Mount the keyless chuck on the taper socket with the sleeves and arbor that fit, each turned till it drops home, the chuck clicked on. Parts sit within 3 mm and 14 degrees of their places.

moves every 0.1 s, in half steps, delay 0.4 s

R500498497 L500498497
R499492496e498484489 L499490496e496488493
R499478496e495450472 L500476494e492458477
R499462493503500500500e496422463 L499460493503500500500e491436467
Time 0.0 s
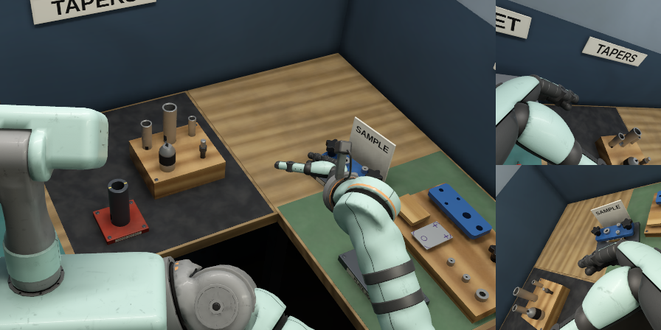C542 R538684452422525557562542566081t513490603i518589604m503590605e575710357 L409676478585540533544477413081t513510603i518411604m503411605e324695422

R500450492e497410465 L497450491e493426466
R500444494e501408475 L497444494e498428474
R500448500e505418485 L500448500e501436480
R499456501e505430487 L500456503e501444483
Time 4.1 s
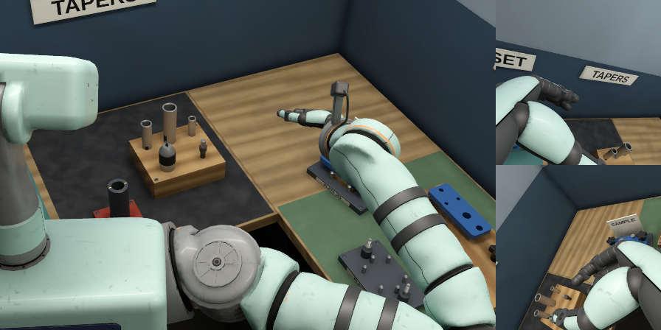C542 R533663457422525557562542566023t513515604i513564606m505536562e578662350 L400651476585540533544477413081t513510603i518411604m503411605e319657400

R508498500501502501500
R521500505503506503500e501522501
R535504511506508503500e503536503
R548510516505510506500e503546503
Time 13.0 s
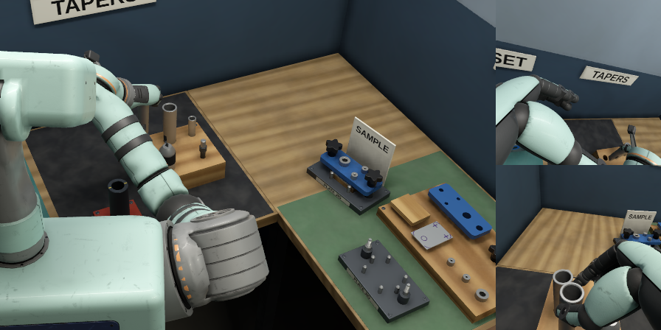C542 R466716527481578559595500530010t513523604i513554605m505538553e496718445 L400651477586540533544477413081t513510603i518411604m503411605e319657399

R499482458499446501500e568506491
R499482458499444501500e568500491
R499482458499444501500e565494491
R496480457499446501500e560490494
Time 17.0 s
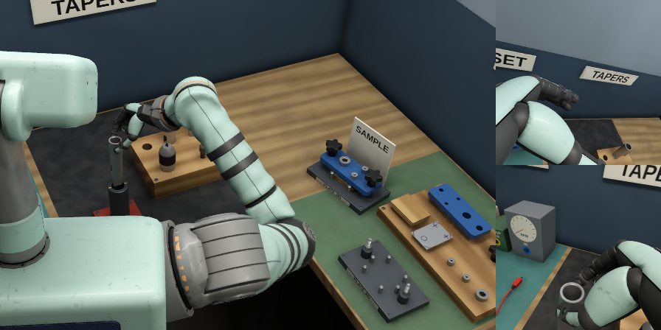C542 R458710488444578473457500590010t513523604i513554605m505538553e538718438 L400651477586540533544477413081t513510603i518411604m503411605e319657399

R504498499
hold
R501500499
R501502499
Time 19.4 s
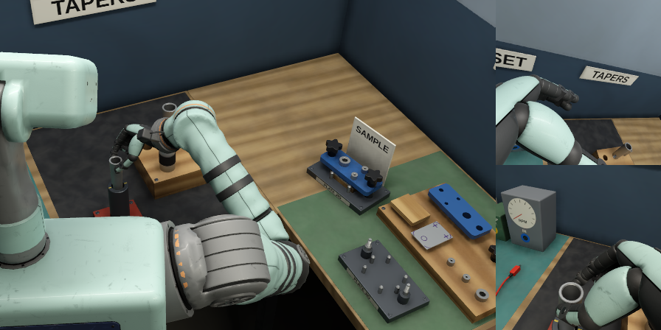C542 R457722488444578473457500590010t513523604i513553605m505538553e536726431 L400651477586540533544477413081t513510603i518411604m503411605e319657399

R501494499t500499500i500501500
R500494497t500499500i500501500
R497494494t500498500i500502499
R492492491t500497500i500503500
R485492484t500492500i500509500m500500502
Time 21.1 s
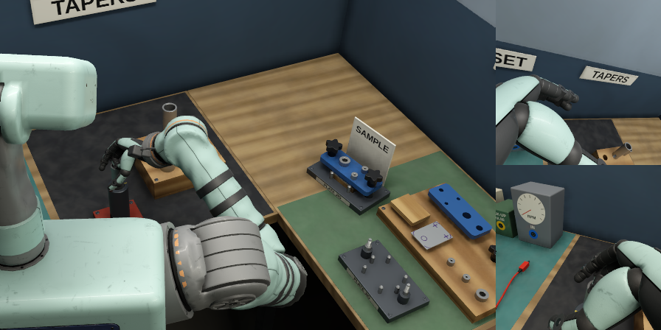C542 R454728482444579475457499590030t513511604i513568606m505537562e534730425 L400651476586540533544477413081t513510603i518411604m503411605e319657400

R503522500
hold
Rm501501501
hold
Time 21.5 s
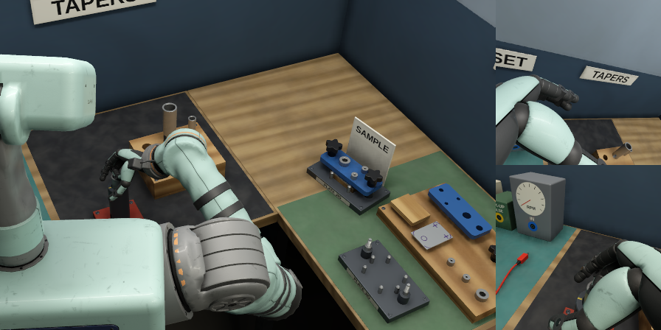C542 R454734482444579475457498590029t513511604i513568606m505536562e533733422 L399651476586540533544477413081t513510603i518411604m503411605e319657400

hold
R503510500t500505500i500495500
R504504502
R506490503i500495500
R508474506496504501500m500501500
R518456519497510503500t500506499i501493499m500500498
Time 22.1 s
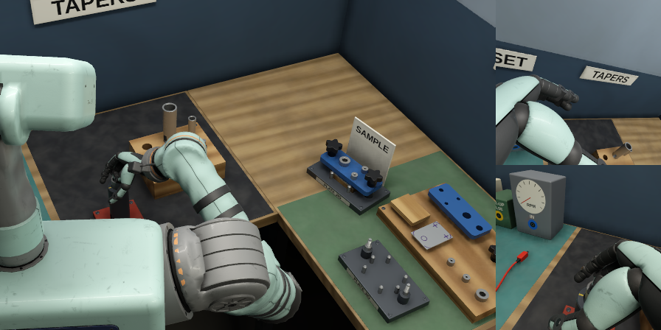C542 R454734482444579475457498590028t513511604i513568606m505536562e533733422 L400651476586540533544477413081t513510603i518411604m503411605e319657400

R533446532499516501500t500512498i501488498m500500497
R546450550500522503500t500501500i500499500m500499500e512478524
R556458563500528503500i499504501e509482519
R563474570500530503500
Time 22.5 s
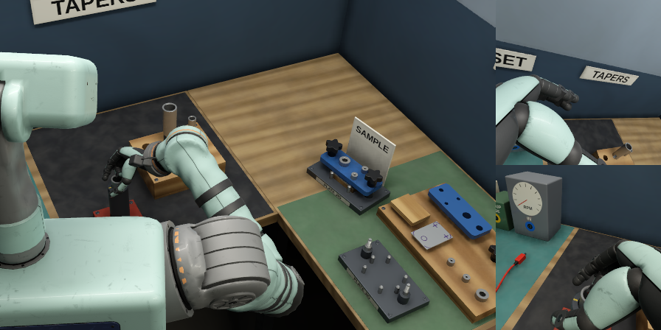C542 R456730485443578475460500592021t513516604i513562605m506537562e534730425 L400651477586540533544477413081t513510603i518411604m503411605e319657400

R564490574500532503500i500503500
R565506576500534503500
R565514576503534503500
R565516576503534503500
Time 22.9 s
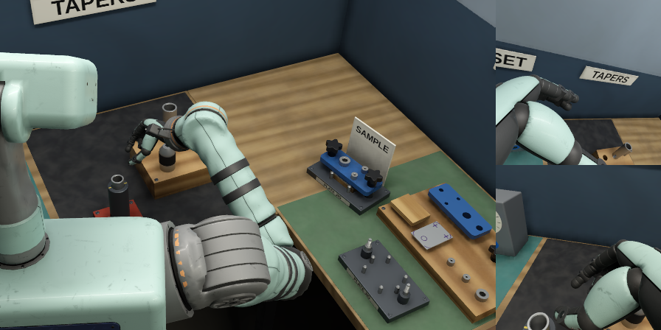C542 R467721498437577487479500598018t513518604i513561606m506536562e537726430 L400651477586540533544477413081t513510603i518411604m503411605e319657399

R565518576501534501500
R565518576501534501500e482496516
R565518576501534501500
R563518573501534501500
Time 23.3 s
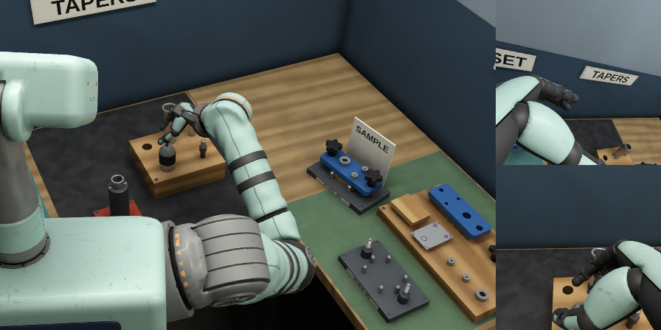C542 R481724516434575503504500600019t513517604i513562605m506536562e538724431 L400651477585540533544477413081t513510603i518411604m503411605e319657399

R557518567501532501500
R545512551501524501500
R529506534501516499500
R515502516501510499500
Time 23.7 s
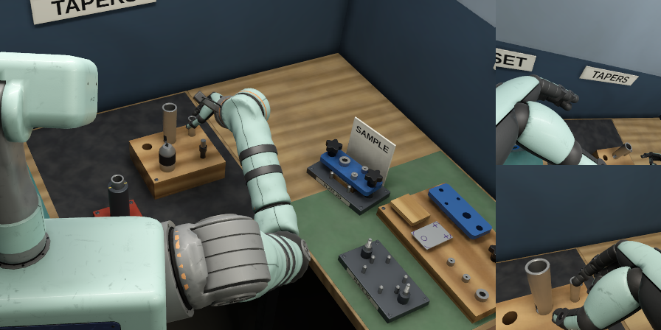C542 R495728534435574519528500596019t513517604i513562605m506536562e535722435 L400651477585540533544477413081t513510603i518411604m503411605e319657399

hold
R501498499
hold
hold
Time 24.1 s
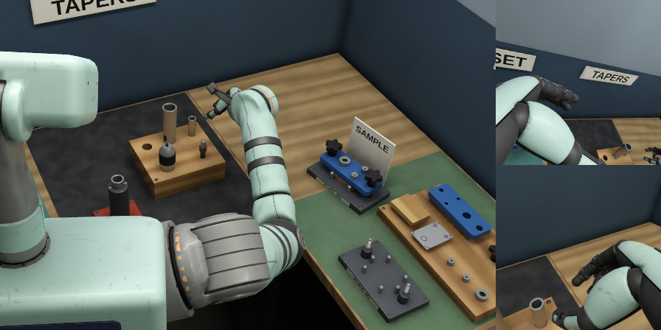C542 R502730543438573527541500591019t513517604i513562605m506536562e533720439 L400651477585540533544477413081t513510603i518411604m503411605e319657399

R494504500
R486510502
R476520506
R469528510
R469530510
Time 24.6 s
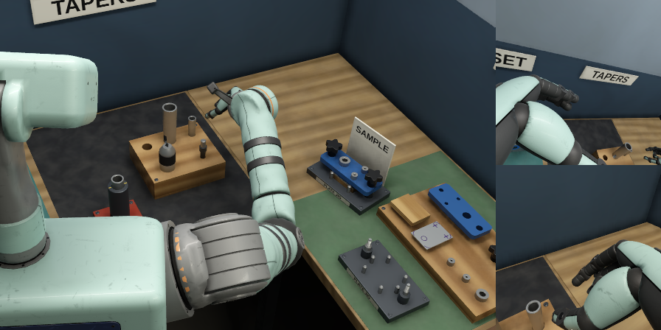C542 R502731543438573528541500591019t513517604i513562605m506536562e532720439 L400651477585540533544477413081t513510603i518411604m503411605e319657399

R471530510
R477526508
R483518505
R491510503
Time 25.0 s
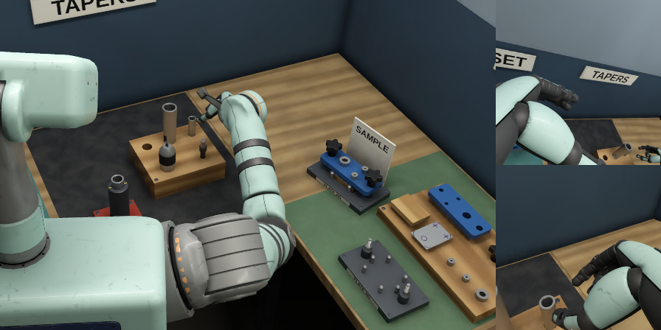C542 R496737545438573528541500591019t513517604i513562605m506536562e528721440 L400651477585540533544477413081t513510603i518411604m503411605e319657399

R496502501
R499500499
hold
hold
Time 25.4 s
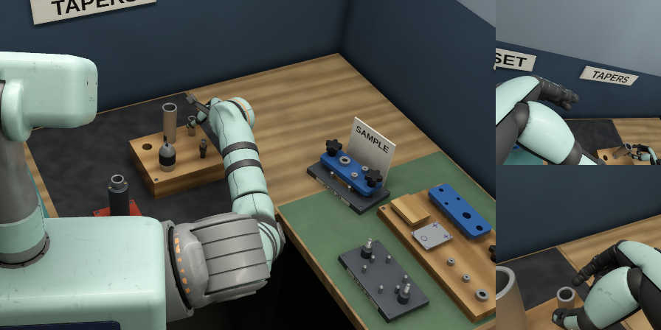C542 R492742547438573528541500591019t513517604i513562605m506536562e524721441 L400651477586540533544477413081t513510603i518411604m503411605e319657399

hold
Rt500505500i500495500
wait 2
Rt500504500i500495500
Rt500504500i500495500
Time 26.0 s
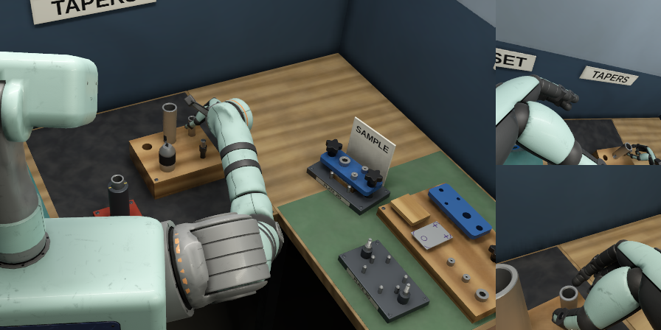C542 R491742547438573528541500591019t513517604i513562605m506536562e524721441 L400651477586540533544477413081t513510603i518411604m503411605e319657399

Ri500495500
Rt499504500i500495500
Rt499500500i500498500
Rt500503499i501496499
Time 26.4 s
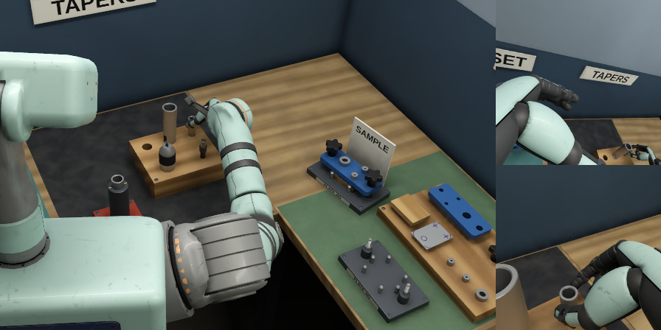C542 R491742547438573528541500591011t513523604i513556605m506536562e524721441 L400651477586540533544477413081t513510603i518411604m503411605e319657399

Rt501508498i501492497m500500498
Rt501511497i501490497m500500497
Ri501491497
R501492499t501511497i501490497m500500497
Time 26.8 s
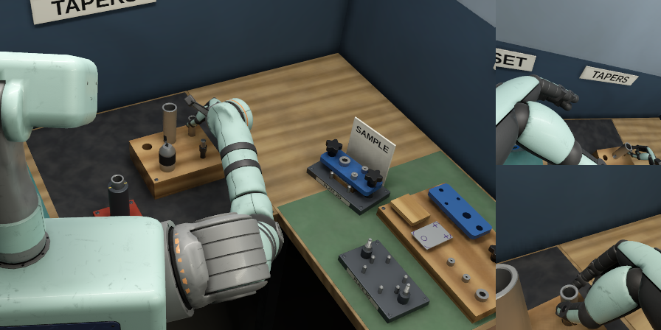C542 R491742547438573528541500591008t513524605i513553606m506536562e524721441 L400651477586540533544477413081t513510603i518411604m503411605e319657399

R501488499m500500497
R500474497i502490497
R502456496m500500497
R503438497
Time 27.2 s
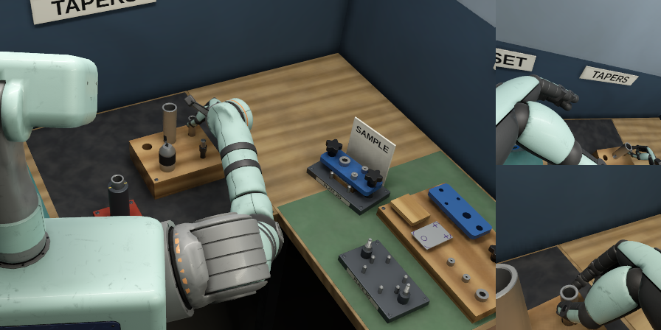C542 R491742547438573528541500591006t513525604i513551605m506536560e524721441 L400651477586540533544477413081t513510603i518411604m503411605e319657399

R501426499
R500424497t502511497m500500498
R500424497
R501434499
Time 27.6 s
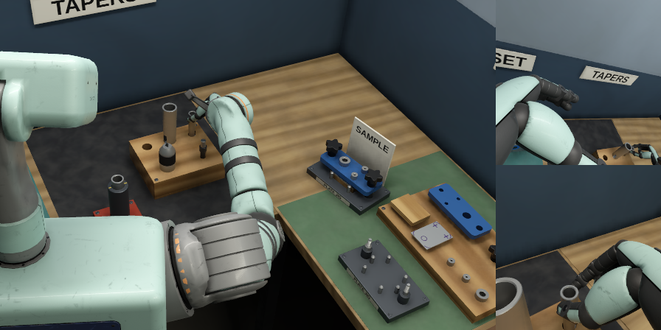C542 R491736547438573528541500591006t512526604i513551605m506536556e525719443 L400651477586540533544477413081t513510603i518411604m503411605e319657399

R501454499m500501499
R500474497
R500488497
R501494499
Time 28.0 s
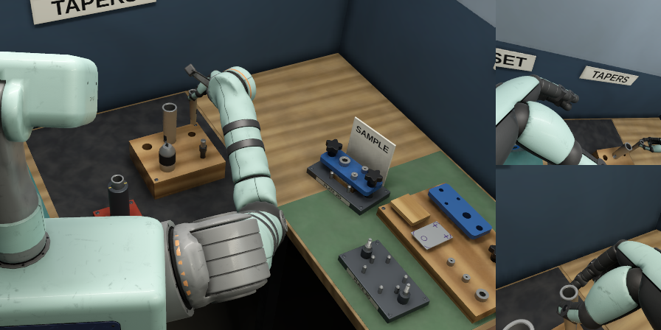C542 R491720547438573528541500591006t513526604i514551605m506536554e526715446 L400651477586540533544477413081t513510603i518411604m503411605e319657399

hold
hold
R500496494
R497496491500498500500
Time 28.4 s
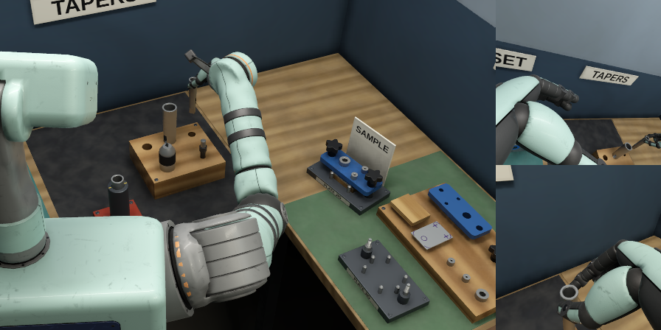C542 R491715547438573528541500591006t513526604i514551605m506537553e525714447 L400651477586540533544477413081t513510603i518411604m503411605e319657399

R492494483500494500500
R487492471500492500500
R478490453500486500500
R467486438500480500500t503510497m500501499
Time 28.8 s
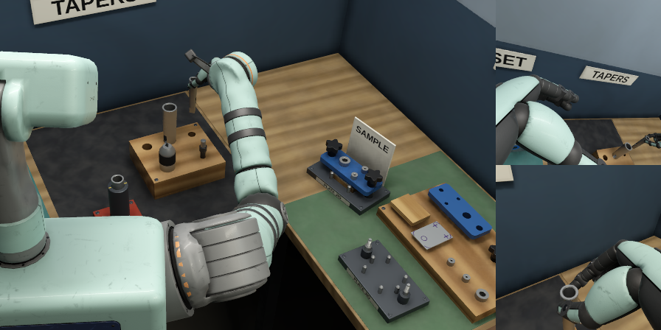C542 R491715547438573528541500591006t513526604i514551605m506537553e526714447 L400651477586540533544477413081t513510603i518411604m503411605e319657399

R460484425500478500500
R455482416499474501500
R452482411499472501500
R451482409499470501500
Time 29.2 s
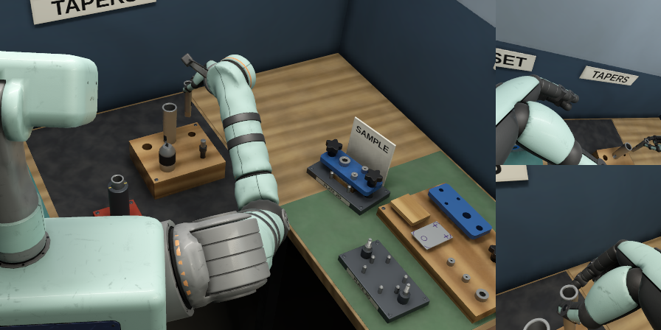C542 R487714539436574523533500594006t513526604i514551605m506537553e527718443 L400651477586540533544477413081t513510603i518411604m503411605e319657399

R449482408499470501500
R451482409499470501500
R452484411499470501500
R453488415499472501500
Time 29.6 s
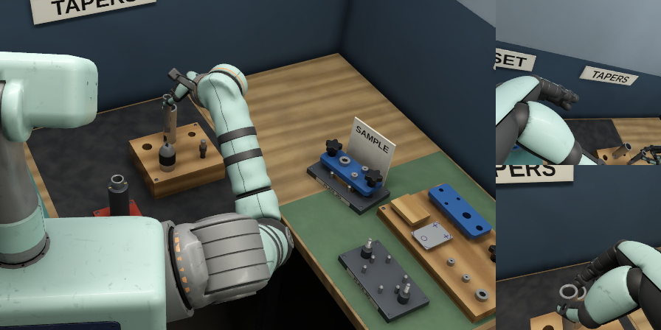C542 R477711521433573510515500599006t514526604i514551605m506538552e529723437 L400651477586540533544477413081t513510603i518411604m503411605e319657399

R459492426499476501500
R467498438500480500500e495510488
R476502454500486500500
R485504470499490501500
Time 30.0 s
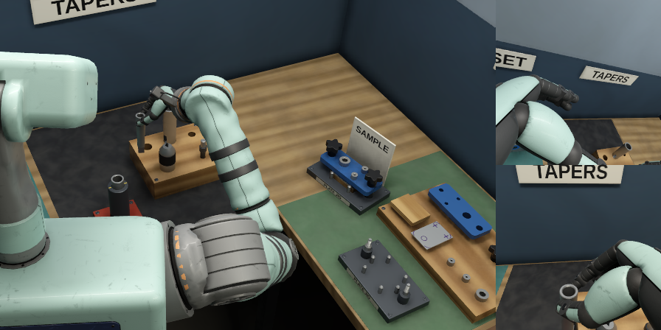C542 R466708501432573496494500600006t514526604i514551605m506538552e531725434 L400651477586540533544477413081t513510603i518411604m503411605e319657399

R493504484
R499504493
R500502497500498500500
hold
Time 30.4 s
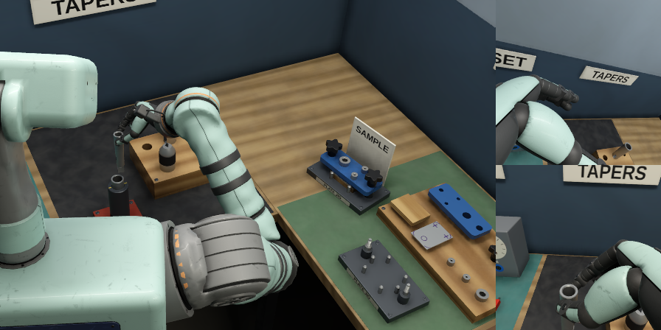C542 R459708489433573487481500598006t514526604i514551605m506538552e531727431 L400651477586540533544477413081t513510603i518411604m503411605e319657399

hold
hold
R501498499
R503498500
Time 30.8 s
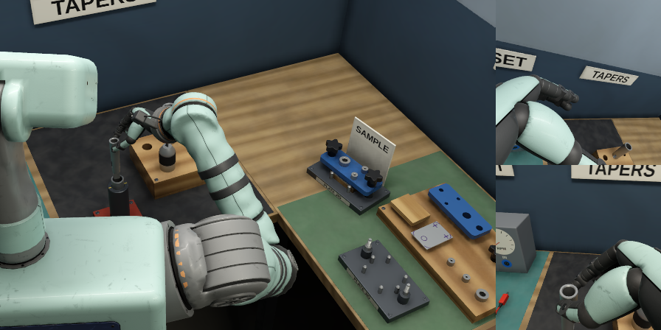C542 R458710488433573486479500598006t514526604i514551605m506538552e531728431 L400651477586540533544477413081t513510603i518411604m503411605e319657399

R503500500
R503498500
R503498500
R503498500
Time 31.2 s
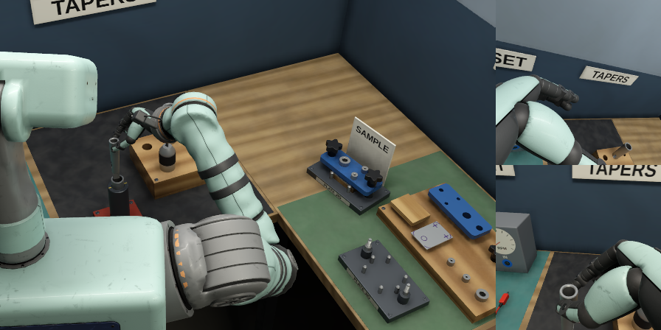C542 R458710488433573486479500598006t514526604i514551605m506538552e531728431 L400651477586540533544477413081t513510603i518411604m503411605e319657399

hold
R501496499
hold
hold
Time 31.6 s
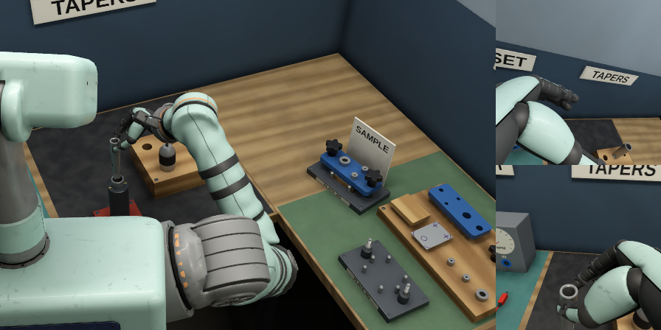C542 R458710488433573485479500598006t514526604i514551605m506538552e531728431 L400651477586540533544477413081t513510603i518411604m503411605e319657399

R501498499
R501500499
R501504499
R501506499
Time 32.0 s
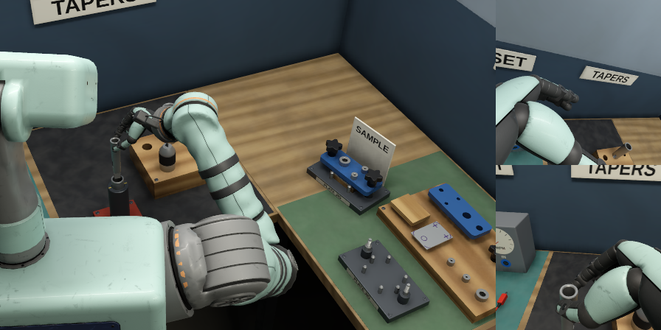C542 R458710488433573486479500598006t514526604i514551605m506538552e531728431 L400651477586540533544477413081t513510603i518411604m503411605e319657399

R501506499
R503508497
hold
Rt500510497
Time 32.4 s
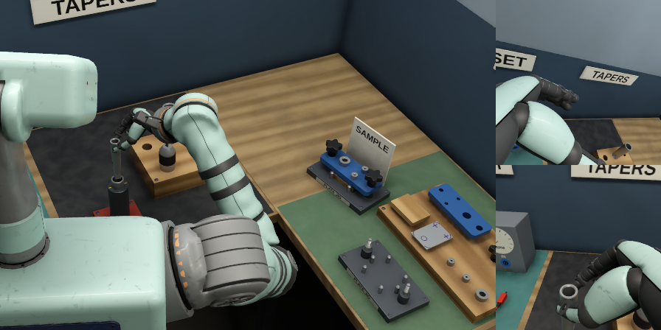C542 R458711489433573485479500598006t514526604i514551605m506538552e530728430 L400651477586540533544477413081t513510603i518411604m503411605e319657399

hold
hold
R500502497
R500506497
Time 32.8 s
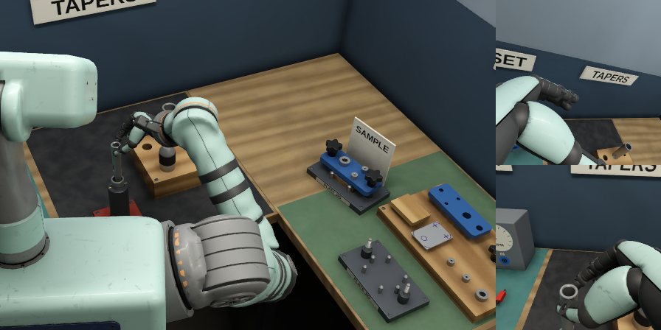C542 R459713489433573486479500598006t514526604i514551605m506538552e530729429 L400651477586540533544477413081t513510603i518411604m503411605e319657399

R502512496500494500500
R502518496500486500500
R500520497500484500500
R500520497500484500500
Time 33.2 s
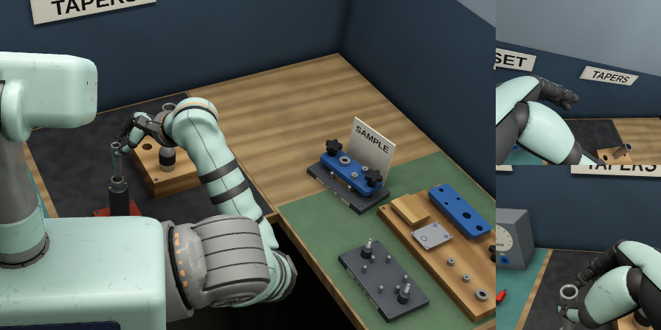C542 R458714488433573486479500598006t513526604i514551605m506538552e530729428 L400651477586540533544477413081t513510603i518411604m503411605e319657399

R502514496500488500500
R502508496
hold
hold
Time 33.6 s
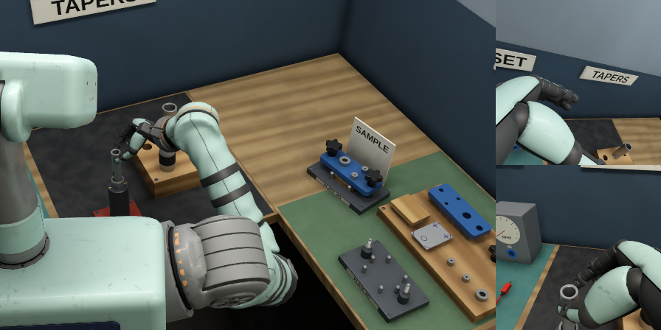C542 R458718488435573479470500595006t513526604i514551605m506538552e531730427 L400651477586540533544477413081t513510603i518411604m503411605e319657399

R501500499
hold
Rt501507498i501492497
Rt500502499i500497499
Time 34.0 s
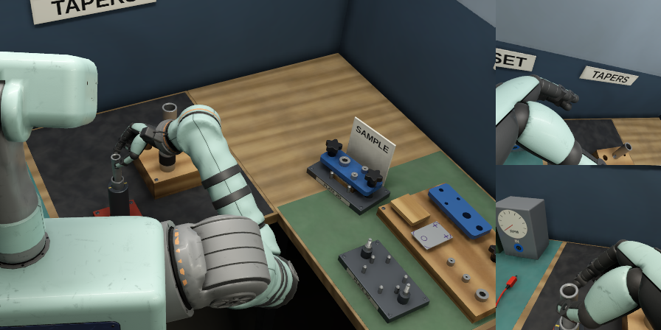C542 R458720488436573477466500594006t514526604i514552605m506538552e531730427 L400651477586540533544477413081t513510603i518411604m503411605e319657399

Rt500499500i500501500
R500498497i500502500
R500494497t500499500i500502500
R497492497t500498500i500502500e491502503
R492490494t500494500i500506500m500499501
R483488488t499488500i500511500m500499505
R477490484t499491500i499510500m500498506
R481496480m499499507
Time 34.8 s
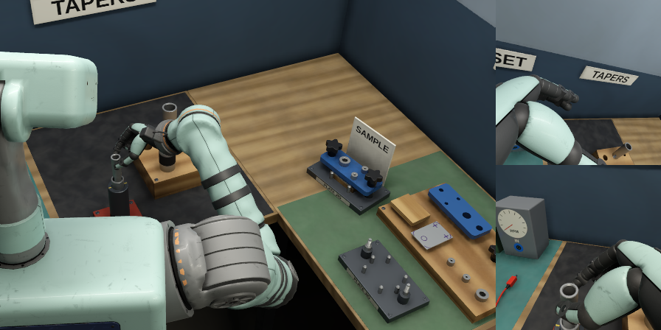C542 R458720488436573477466500594009t514524604i514554605m506538552e530730427 L400651477586540533544477413081t513510603i518411604m503411605e319657399

R491502478
R498508483m500500504
R502518490
R503528494
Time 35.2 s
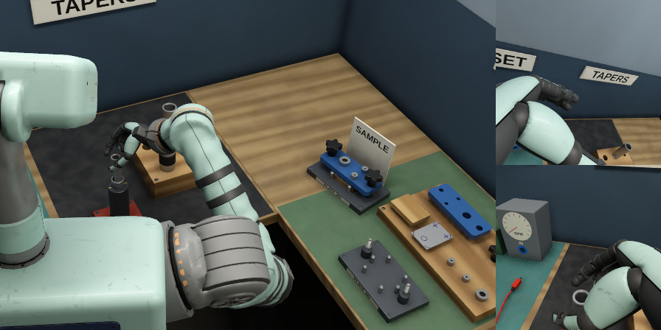C542 R454718485436573477466500594023t513515604i513564605m506537557e528731427 L400651477586540533544477413081t513510603i518411604m503411605e319657399

R502542496m500500502
R501548499e487522468
R500548500
R500544500m501500502
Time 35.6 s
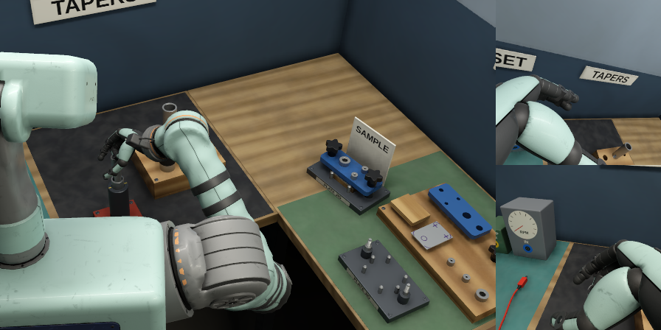C542 R453720483436573478466499594025t513514604i513565605m505537561e528732424 L400651476586540533544477413081t513510603i518411604m503411605e319657399

R501536499m501500502
R500528497
R500520497m501500502
R500516497
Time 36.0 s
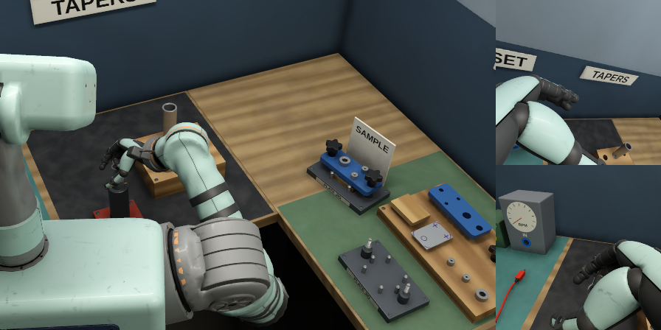C542 R453727483436574478466498594025t513513604i513565605m505537562e527735420 L400651476586540533544477413081t513510603i518411604m503411605e319657400

Rm501500502
hold
hold
R501510499t500505500i500495500m500500501
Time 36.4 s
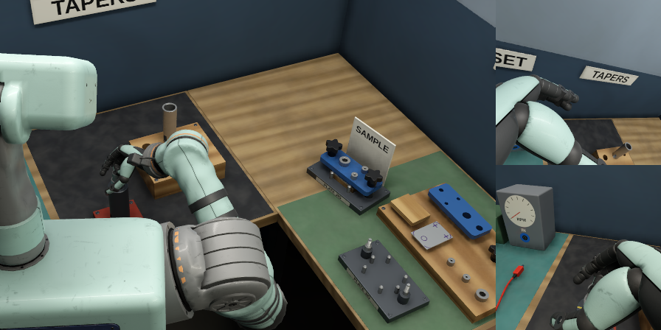C542 R453730483436574478466498594025t513513604i513565605m505537562e526736419 L400651476586540533544477413081t513510603i518411604m503411605e319657400

R501504499m500500501
R503490500i500495500m499500500
R508470503497504503500m500500499
R521448511499508501500t500506499i501493499m500500498
R538440520500514500500t500510498i501489497m500500497e517478530
R555448533500522500500t500499500i500499500m500500501e522480523
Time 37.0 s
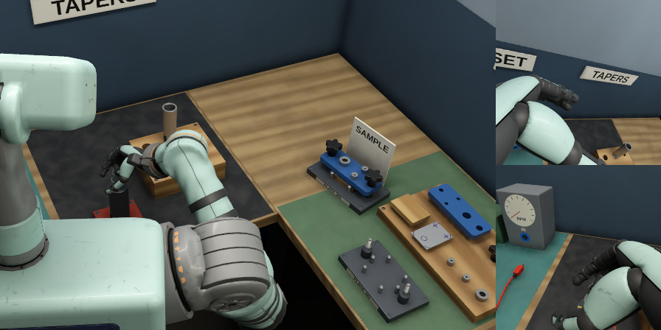C542 R453730483437574478466499594019t513517604i513561605m505537563e527736420 L400651477586540533544477413081t513510603i518411604m503411605e319657400

R568460543500528500500t499497501i499504501e526480516
R579478552499532499500m500500502e525486507
R584496555499534499500t500498501e520492498
R586504557501534499500e517496495
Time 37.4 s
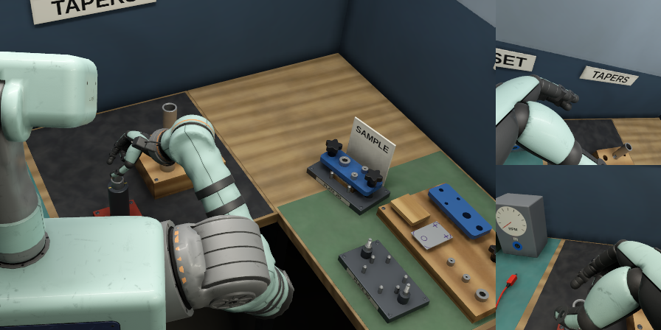C542 R459720487435574483474500597009t513524603i514553604m505537560e531732425 L400651477586540533544477413081t513510603i518411604m503411605e319657399

R586506557501536499500i500501500e514496495
R586508557500536497500e510496499
R584508555500536497500e506496503
R580518554500534497500
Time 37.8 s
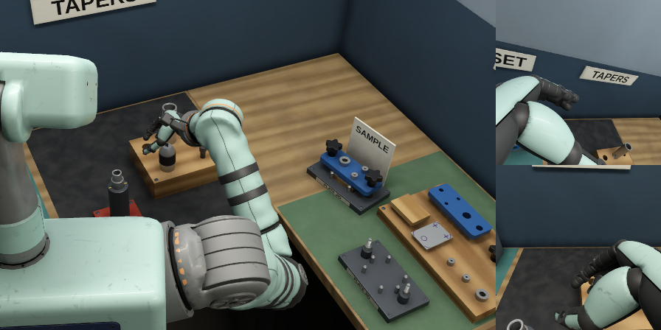C542 R476716499433574498498501600016t512519605i513559605m505536562e536729425 L400651477586540533544477413081t513510603i518411604m503411605e319657399

R575528551502532496500
R565540543502528496500
R554548534500524497500
R536536521501516499500
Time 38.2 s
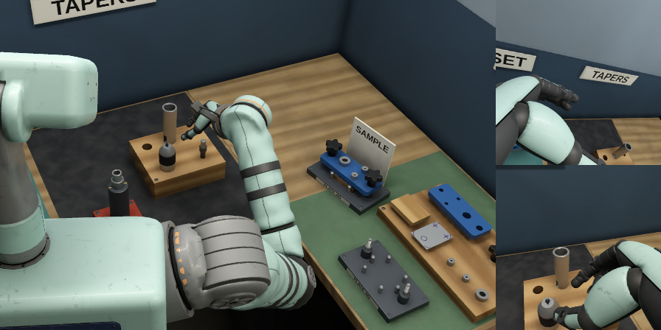C542 R495718513435575515524501597017t513519605i513560605m505536562e538728425 L400651477585540533544477413081t513510603i518411604m503411605e319657399

R518522511501508499500
R508510503
R501502499500502500500
hold
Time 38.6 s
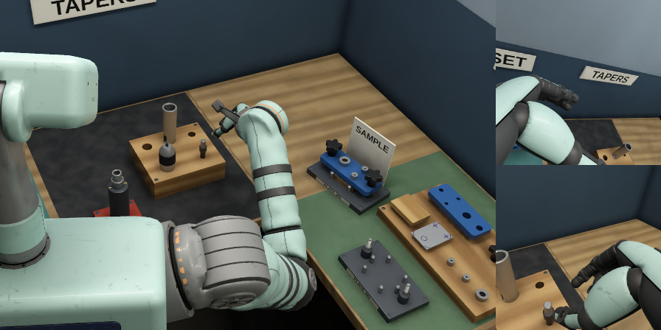C542 R508727522440576527542501591017t513519605i513560605m505536562e538729424 L400651477585540533544477413081t513510603i518411604m503411605e319657399

hold
hold
R496504501
R487510504
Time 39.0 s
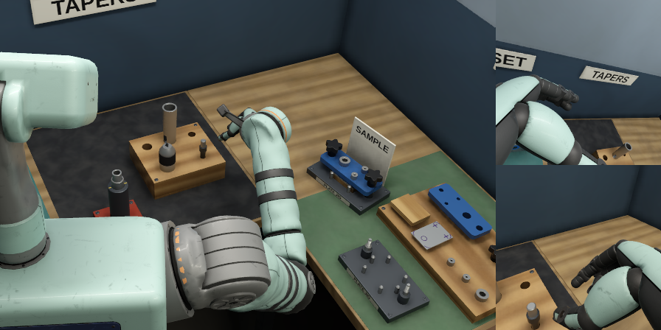C542 R510729523441576529545500589017t513519605i513560605m505536562e538730424 L400651477585540533544477413081t513510603i518411604m503411605e319657399

R477518508
R469528510
R467532512
R470530512
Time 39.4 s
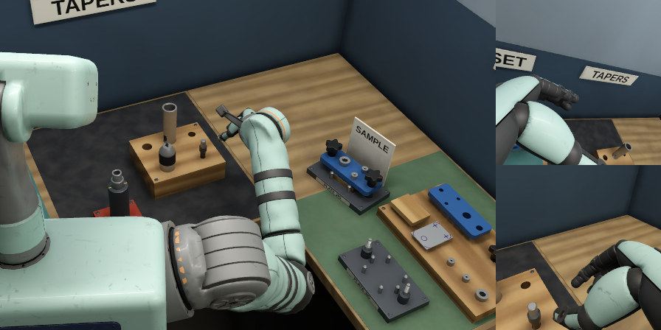C542 R509730524441576529545500589017t513519605i513560605m505536562e536730424 L400651477585540533544477413081t513510603i518411604m503411605e319657399

R476526509
R484520507
R491512503
R494506500
